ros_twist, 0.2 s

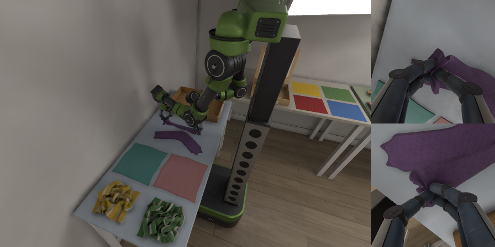R 236 16 908, 0 0 -100, 82 -57 0, 0, tips 0 -8 145, 12 4 146, -12 5 147. L 499 -8 908, 17 5 -98, -89 -43 -18, 0, tips 0 9 145, 12 -5 147, -12 -5 147. Base. Camera -19 896 1760, 27 -70 -66, -93 -36 0

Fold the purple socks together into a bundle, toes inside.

right_twist: {linear: {x: 0.000, y: 0.060, z: -0.049}, angular: {x: 0.00, y: 0.00, z: 0.00}}
right_gripper: {position: 0.000}
right_thumb: {thumb_x: 0.000, thumb_y: 0.000, thumb_z: 0.000}
right_index: {index_x: 0.000, index_y: 0.000, index_z: 0.000}
right_middle: {middle_x: 0.000, middle_y: 0.000, middle_z: 0.000}
left_twist: {linear: {x: 0.003, y: 0.056, z: -0.051}, angular: {x: 0.02, y: 0.07, z: -0.03}}
left_gripper: {position: 0.000}
left_thumb: {thumb_x: 0.000, thumb_y: 0.000, thumb_z: 0.000}
left_index: {index_x: 0.000, index_y: 0.000, index_z: 0.000}
left_middle: {middle_x: 0.000, middle_y: 0.000, middle_z: 0.000}
cmd_vel: {linear: {x: 0.000, y: 0.000}, angular: {z: 0.00}}
